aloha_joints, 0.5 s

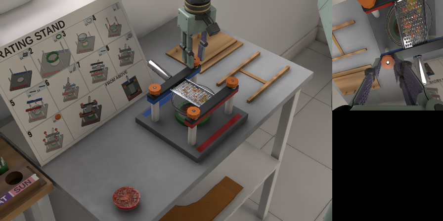R joints 33 110 -75 110 -66 97 -99, 614 191 146, 0 0 -100, 0 100 0, 29. Torso joints 583. Base. Camera -204 772 882, 63 -38 -68, -51 -86 0
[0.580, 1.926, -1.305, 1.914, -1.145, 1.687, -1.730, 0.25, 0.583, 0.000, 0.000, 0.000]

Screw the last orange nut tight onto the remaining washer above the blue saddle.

[0.586, 1.955, -1.323, 1.910, -1.124, 1.661, -0.552, 0.17, 0.583, 0.000, 0.000, 0.000]
